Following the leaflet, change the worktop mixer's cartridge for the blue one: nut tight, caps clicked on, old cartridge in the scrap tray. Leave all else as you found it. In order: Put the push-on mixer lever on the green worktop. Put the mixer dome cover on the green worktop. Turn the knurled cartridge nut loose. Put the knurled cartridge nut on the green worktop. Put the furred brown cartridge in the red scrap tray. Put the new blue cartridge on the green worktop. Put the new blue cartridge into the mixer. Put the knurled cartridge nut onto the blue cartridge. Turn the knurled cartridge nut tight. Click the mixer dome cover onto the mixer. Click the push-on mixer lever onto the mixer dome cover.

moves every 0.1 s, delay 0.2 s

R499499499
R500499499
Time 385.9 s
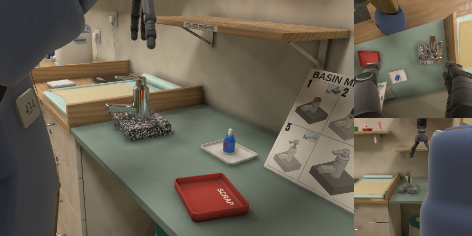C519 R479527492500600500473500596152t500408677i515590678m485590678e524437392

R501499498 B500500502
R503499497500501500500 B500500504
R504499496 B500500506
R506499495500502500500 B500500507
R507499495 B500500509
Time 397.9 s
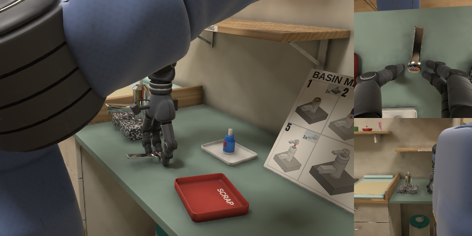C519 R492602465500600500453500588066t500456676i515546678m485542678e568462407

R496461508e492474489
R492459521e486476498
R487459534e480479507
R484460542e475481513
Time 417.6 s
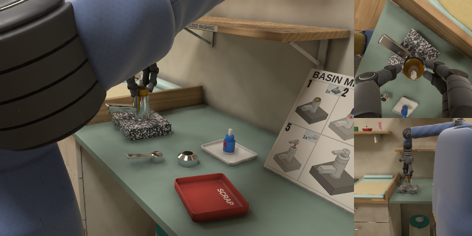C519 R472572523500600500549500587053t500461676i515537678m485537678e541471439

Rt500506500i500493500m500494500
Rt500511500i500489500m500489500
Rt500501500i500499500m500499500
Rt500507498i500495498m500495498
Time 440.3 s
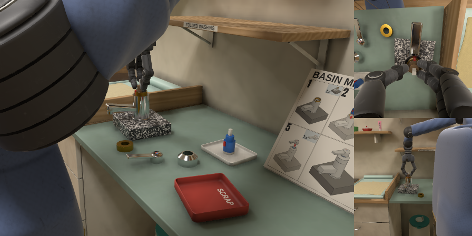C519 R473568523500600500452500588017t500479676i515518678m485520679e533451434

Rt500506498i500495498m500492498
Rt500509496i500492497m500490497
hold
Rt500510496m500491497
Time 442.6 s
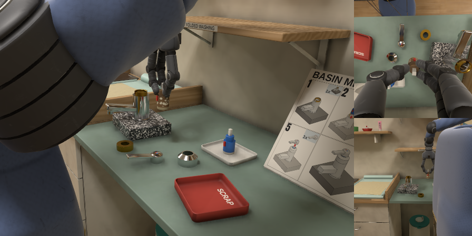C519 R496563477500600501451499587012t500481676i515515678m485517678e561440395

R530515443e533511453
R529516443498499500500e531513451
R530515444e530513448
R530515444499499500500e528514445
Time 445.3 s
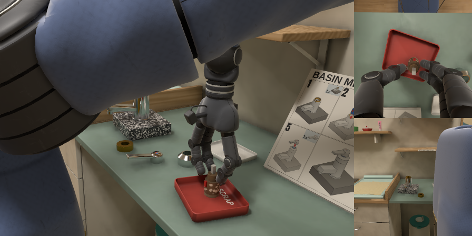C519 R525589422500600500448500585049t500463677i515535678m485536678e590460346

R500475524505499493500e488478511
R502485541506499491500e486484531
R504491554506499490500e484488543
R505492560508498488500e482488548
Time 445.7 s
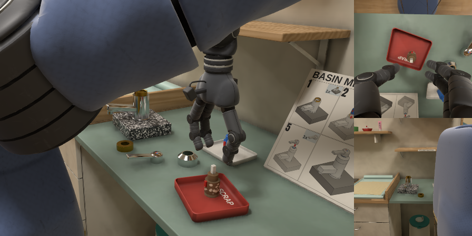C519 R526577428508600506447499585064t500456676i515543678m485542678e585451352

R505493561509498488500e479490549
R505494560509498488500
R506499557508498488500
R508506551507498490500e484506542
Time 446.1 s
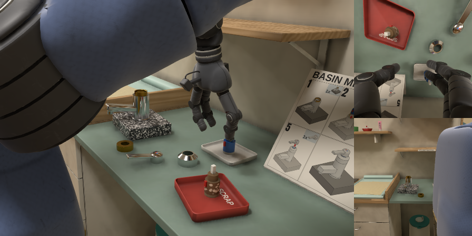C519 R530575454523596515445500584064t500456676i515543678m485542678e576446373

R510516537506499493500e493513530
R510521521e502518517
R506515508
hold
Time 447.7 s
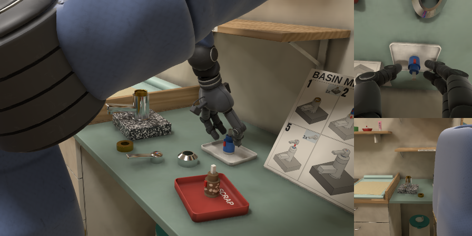C519 R541596478535591523444500583051t500463677i515536678m485536678e577462393

Rt500505500i500495500m500496500
Rt500505500i500495500m500496500
Rt500505500i500495500m500496500
Rt500505500i500495500m500496500
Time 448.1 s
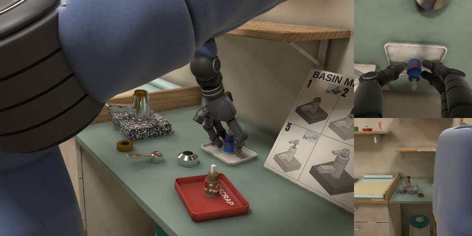C519 R543600479535591524444500583039t500469677i515530678m485531678e577464394

Rt500505500i500495500m500496500
Rt500505500i500495500m500496500
Rt500499500i500500499m500496500
Rt500499500m500496501
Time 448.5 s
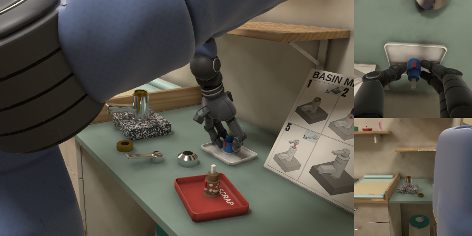C519 R543600479535591524444500583029t500474677i515526678m485526678e577464393

Ri500500499m500496500
Rt500502499m500500499
Rt500509497i500495499m500496498
Rt500512496i500492498m500493497
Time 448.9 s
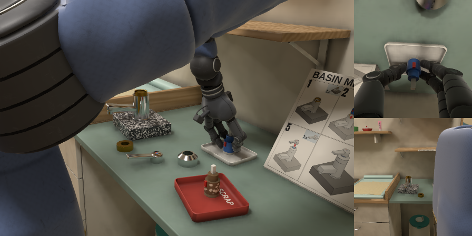C519 R543600479535591524444500583029t500473677i515526678m485523678e577464393

Rt500510497m500493498
Rt500510497i500491498m500491498
R498498500t500512496i500489497m500490497
hold
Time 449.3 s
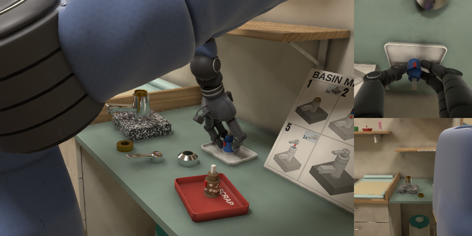C519 R543600479535591524444500583025t500476676i515525678m485523678e577464393

Rt500513496i500489497m500490497
hold
Rm500489497
R496494501t500514495i500488496
R492486502
R479483504t500515495i500487496m500488496
R460488507e479490526
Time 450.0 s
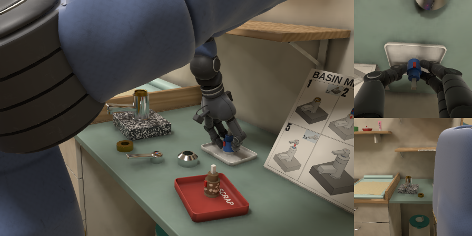C519 R542598479535591524444500583025t500476676i515525678m485523678e576463394

R444493510t500516494e468492541
R436497513e461495548
R436499512e458498547
R440499511t500517494i500486496m500487496e458496542
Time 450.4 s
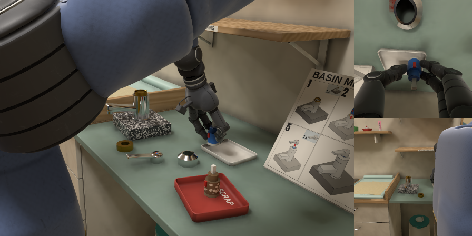C519 R524594483535591524444500583025t500476676i515525677m485523678e564458410

R452503509m500487495e458489533
R472510505i500485495m500486495e468491522
R488515502e486503513
R496515500
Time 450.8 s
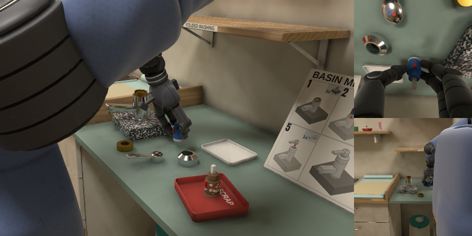C519 R502595489535590524444500583024t500476676i515525678m485522678e546454426

R499511499
hold
R499500499
hold
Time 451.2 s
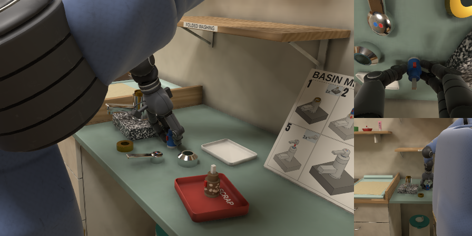C519 R500601489535591524444500583024t500476676i515525677m485522678e546457428

hold
R499500500t500509497i500492498m500493498
R499499500t500501500i500499500m500499500
Rt500499500i500501500m500501500
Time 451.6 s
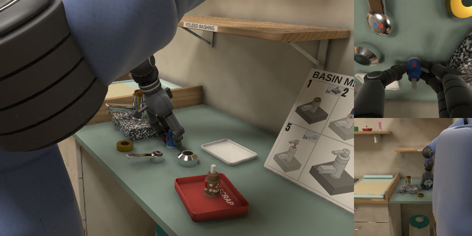C519 R500601489535591524444500583024t500476676i515525677m485522678e546457428

Rt500498500i500503500m500503500
Rt500497500i500504500m500504500
R498498499t500491500i500508500m500509500
R495490497t500491500i500508500m500509500
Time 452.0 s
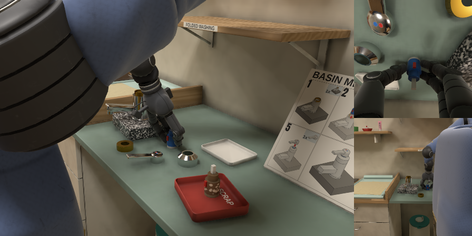C519 R500601489535591524444500583030t500474676i515527678m485525678e546457428

R491480495t500494500i500504500m500506500
R487469492
R486463491e493473487
R488464492498500502500
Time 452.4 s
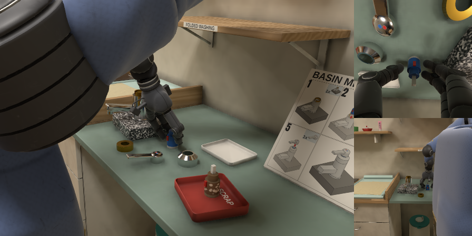C519 R498595487535591524444500583046t500465677i515534678m485533678e544452425

R493470496496501506500
R502482502493503511500
R510492507490505515500
R513498510489505517500
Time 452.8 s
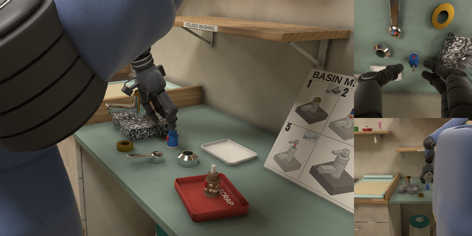C519 R494582485530593521444499583046t500465677i515534678m485534678e549445417

R513498510489505517500e533521481
R510498508490504514500
R507497506493503510500
R502498504496502506500
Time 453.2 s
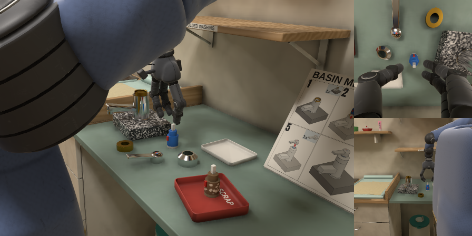C519 R500581488507600505451499587046t500465677i515534678m485534678e561453409

hold
R499499500500500500500
hold
hold
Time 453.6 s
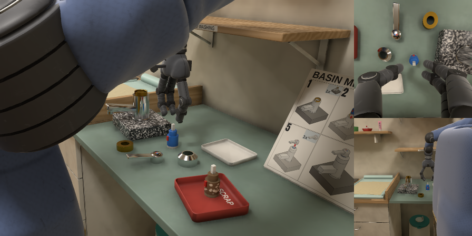C519 R501581489500600500453500588046t500465677i515534678m485534678e563455408

hold
R499516500t500505500i500496500m500495500
R500532500
R500534500t500505500i500496500m500495500e504522511
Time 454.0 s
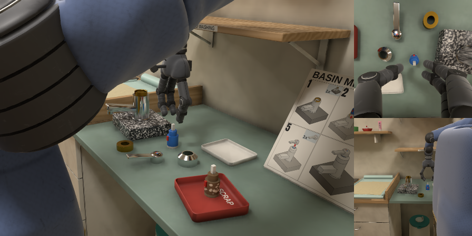C519 R501583489500600500453500588044t500466677i515534678m485533678e564457408

R499523500t500505500i500496500m500495500
R498511499t500505500i500496500m500495500
Rt500505500i500496500m500495500
Rt500505500i500496500m500495500
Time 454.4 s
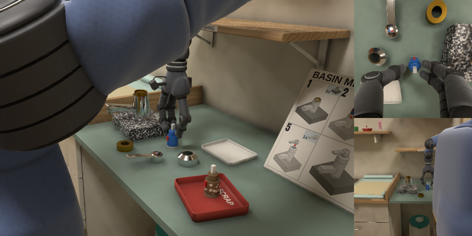C519 R501594489500600500453500588032t500473677i515528678m485526678e565463412

Rt500505500i500496500m500495500
Rt500505500i500496500m500495500
Rt500505500i500496500m500495500
Rt500505500i500496500m500495500
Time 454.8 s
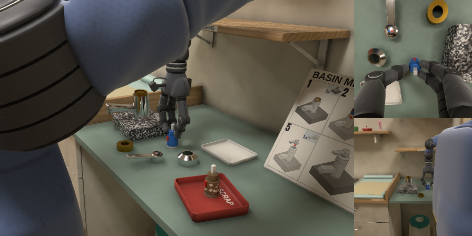C519 R501594489500600500453500588020t500479677i515524678m485521678e565463412

R498499500t500499500i500496501m500499500
Rt500501499i500501500m500498499
Rt500507498i500497499m500494498
Rt500512496i500494497m500492497
Rm500491497
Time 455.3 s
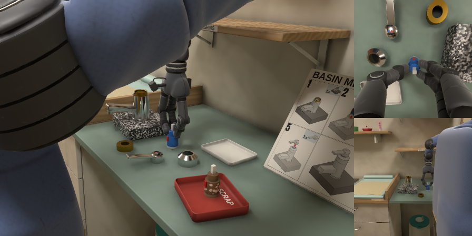C519 R501594489500600500453500588017t500480677i515521678m485519679e565463412

Rt500510496i500492497m500490496
Ri500491497m500489496
hold
hold
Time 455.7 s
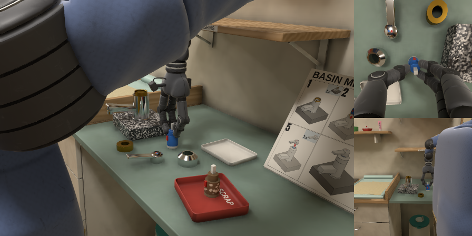C519 R501594489500600500453500588014t500483676i515521678m485519679e565463412

R499487500t500510496i500491497
R498473501m500488496
R494460505500501500500t500511496i500489497m500492497e492478494
R488454511500502500500e486474497
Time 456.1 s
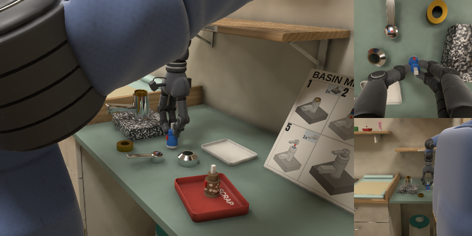C519 R501591489500600500453500588012t500483676i515521678m485516678e565461410

R480450520500503500500e478474505
R473450528499504500500e471477514
R469452533499504499500t500510497i500491497m500493498e466479519
R466458536500504499500t500511495i500490496m500492497e462482522
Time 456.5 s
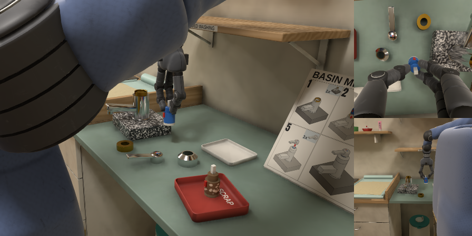C519 R496571495500600501456499590012t500483676i515521678m485516678e556449412

R462470540500504500500t500510496i500491497m500493498e458488528
R460482543500504500500t500511495i500489496m500492497e448484530
R465493538500503500500t500509496i500490496m500493497e453488527
R473498529501502500500t500511496i500489496m500492497e467498521
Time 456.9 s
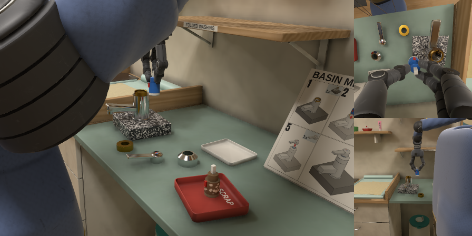C519 R482556512500600499461501592012t500484676i515521678m485516678e537441424

R485501515t500512495i500488496m500491497
Rt500513495
Rt500511496i500490497m500493498
Rt500508497i500492497m500495498
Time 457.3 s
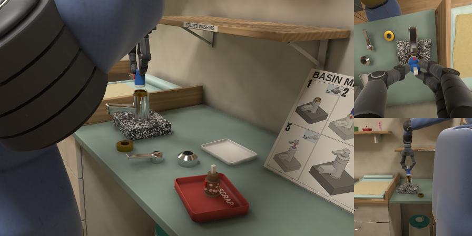C519 R473556523500600499464501593012t500483676i515521678m485516678e528440430

hold
hold
R501502499504499500500i500491497
R502505498506498501500
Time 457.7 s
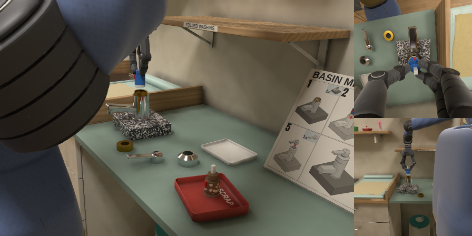C519 R473556522500600500464500593012t500483676i515521678m485516678e528440430

R502507498505499501500t500509497m500494498
R500508499t500508497
R499508499
R498508500m500495498
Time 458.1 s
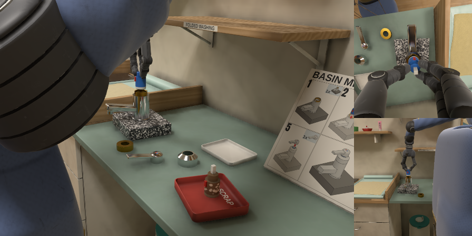C519 R474558522499600506462494592013t500483676i515521678m485516678e533443428

R498510500
R499512500
R499512500
R499511499
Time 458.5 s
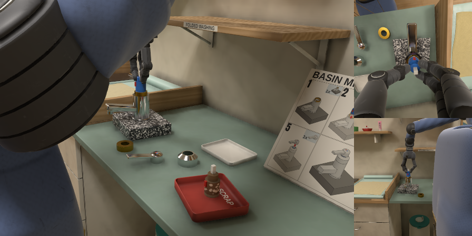C519 R474563522499600506463494593013t500483676i515521678m485516678e535446429

R499509499e501505503
R499508499
R499505500
hold
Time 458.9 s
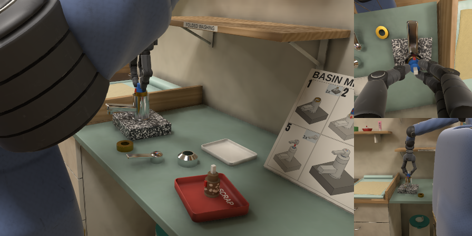C519 R474567522499600506463494593013t500483676i515521678m485516678e535447430

Rt500509496
Rt500511496i500489496m500493498
Rt500509497i500491497m500495498
R499500499t500503499i500497499m500498499
R499499499t500499500i500501500m500501500
Rt500498500i500502500m500502500
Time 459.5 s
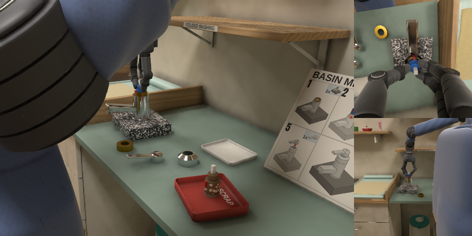C519 R474568522499600506463494593013t500483676i515521678m485516677e535448430

Rt500496500i500503500m500503500
Rt500496500i500504500m500504500
R498497500t500486500i500513500m500515500
R498487500t500479500i500520500m500525500
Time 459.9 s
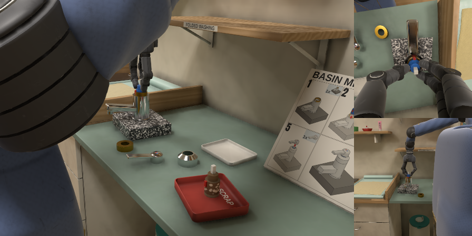C519 R474568522499600506463494593020t500479676i515525678m485519677e535448430

R499476500t500476500i500522500m500525500
R499472499500498500500i500513500m500516500
R498474498500493500500i500505500e494484493
R498478497500482499500m500502500e490480491
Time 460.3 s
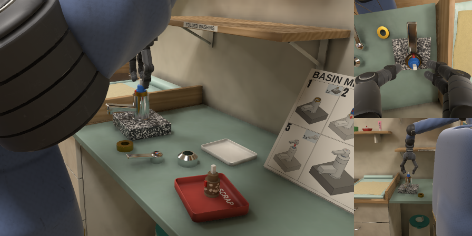C519 R474561522499600506461494592068t500455676i515546678m485545678e534444428

R497481492500469498500
R495490480499458497500
R493498470499452497500e497479484
R492503465499450498500e498479482
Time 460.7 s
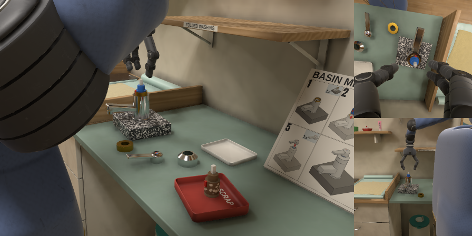C519 R473554518499600506427496568072t500452676i515547678m485546678e531435423

R491505464499448498500e498481483
R492511466499448498500e497485487
R492516469499448498500e496488491
R493522473499448498500e494492495
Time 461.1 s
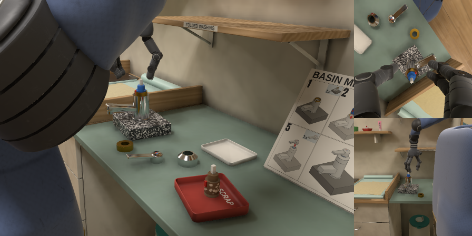C519 R469557503500600504400500498072t500452676i515547678m485546678e529426415

R493526475499447498500e493495499
R493528475499447499500e492497502
R494528476499448499500e492497503
R495529479499448499500e490499507
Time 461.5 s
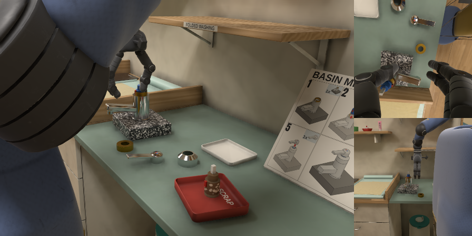C519 R466568492500600503431502428072t500452676i515547678m485546678e525422414

R495530484499448500500e488502510
R496532490499449500500e487505514
R497533494499451500500e486508517
R498528497499459500500e487509516
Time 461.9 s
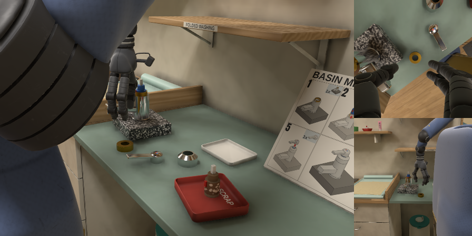C519 R465581485500600501501501400072t500452676i515547678m485546678e519422419

R499521499500469500500
R499511500500482500500
hold
hold
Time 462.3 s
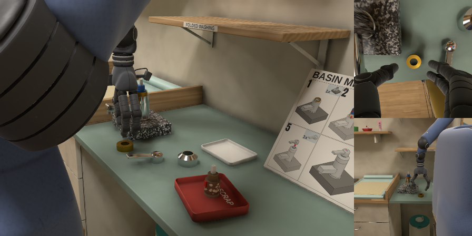C519 R464591484500600499547499412072t500452676i515547678m485546678e515425424

hold
R499515500t500503500i500497500m500497500e507515511
R500531500t500512500i500488500m500488500e520534521
R500533500i500488500e519535521
